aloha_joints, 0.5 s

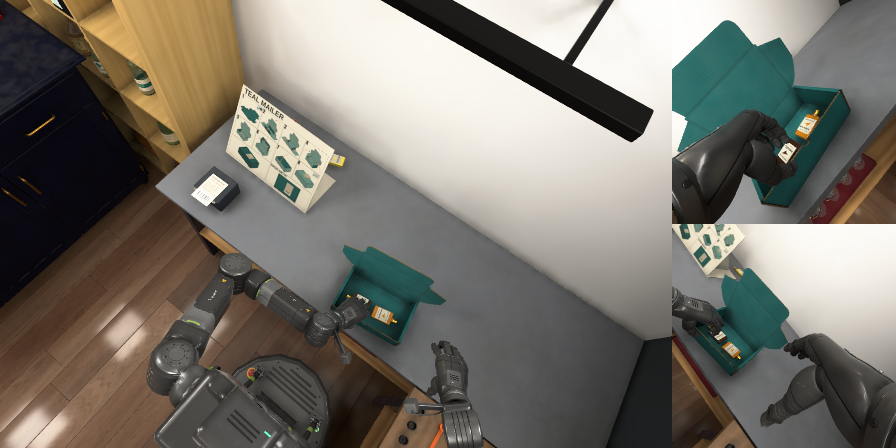R joints 61 74 -33 127 83 -78 24, 397 -273 334, 9 4 -99, 90 42 10, 96, tips 15 -12 123, 21 104 125, 4 106 125, -13 107 122, -28 104 103. L joints 57 21 -81 114 15 -81 70, 428 -43 106, 18 -7 -98, -93 32 -19, 29, tips 15 -25 125, 21 -69 125, 4 -69 125, -12 -69 121, -27 -71 110. Torso joints 333. Base. Camera 147 -43 1374, 36 18 -91, 61 -79 8
[0.997, 0.360, -1.418, 1.994, 0.255, -1.409, 1.217, 0.31, 0.015, -0.025, 0.125, 0.021, -0.069, 0.125, 0.004, -0.069, 0.125, -0.012, -0.069, 0.121, -0.027, -0.071, 0.110, 1.064, 1.299, -0.578, 2.223, 1.445, -1.356, 0.427, 1.00, 0.015, -0.012, 0.123, 0.021, 0.104, 0.125, 0.004, 0.106, 0.125, -0.013, 0.107, 0.122, -0.028, 0.104, 0.103, 0.333, 0.000, 0.000, 0.000]

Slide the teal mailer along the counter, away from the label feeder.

[1.021, 0.382, -1.399, 2.026, 0.284, -1.419, 1.208, 0.31, 0.015, -0.025, 0.124, 0.021, -0.069, 0.125, 0.004, -0.068, 0.125, -0.012, -0.069, 0.121, -0.027, -0.071, 0.110, 1.062, 1.299, -0.579, 2.223, 1.443, -1.354, 0.428, 1.00, 0.015, -0.012, 0.123, 0.021, 0.106, 0.125, 0.004, 0.106, 0.125, -0.013, 0.107, 0.122, -0.028, 0.105, 0.102, 0.333, 0.000, 0.000, 0.000]
